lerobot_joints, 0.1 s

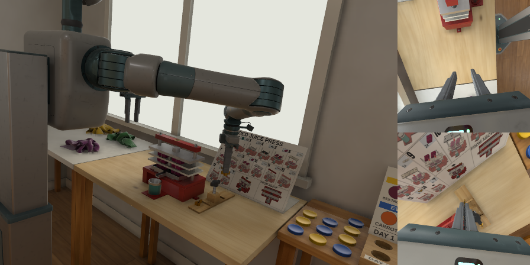R joints 87 55 -105 105 -97 73 96, 574 -345 128, 1 0 -100, -71 -71 -1, 3. L joints 94 44 -94 130 91 -87 -5, 464 180 252, 0 0 -100, -100 1 0, 44. Torso joints 855. Base. Camera -417 -927 542, 78 59 -22, 62 -77 11
{"right_j1.pos": 86.8, "right_j2.pos": 55.5, "right_j3.pos": -104.8, "right_j4.pos": 105.2, "right_j5.pos": -97.0, "right_j6.pos": 73.2, "right_j7.pos": 96.2, "right_grip.pos": 2, "left_j1.pos": 93.7, "left_j2.pos": 44.0, "left_j3.pos": -94.4, "left_j4.pos": 129.6, "left_j5.pos": 90.7, "left_j6.pos": -86.8, "left_j7.pos": -5.0, "left_grip.pos": 34, "t1.pos": 855.3, "forward.pos": 0.0, "left.pos": 0.0, "turn_left.pos": 0.0}

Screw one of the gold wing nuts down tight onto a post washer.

{"right_j1.pos": 90.2, "right_j2.pos": 56.0, "right_j3.pos": -103.7, "right_j4.pos": 108.6, "right_j5.pos": -94.4, "right_j6.pos": 77.3, "right_j7.pos": 85.8, "right_grip.pos": 0, "left_j1.pos": 93.7, "left_j2.pos": 44.0, "left_j3.pos": -94.4, "left_j4.pos": 129.6, "left_j5.pos": 90.7, "left_j6.pos": -86.8, "left_j7.pos": -5.0, "left_grip.pos": 34, "t1.pos": 855.3, "forward.pos": 0.0, "left.pos": 0.0, "turn_left.pos": 0.0}
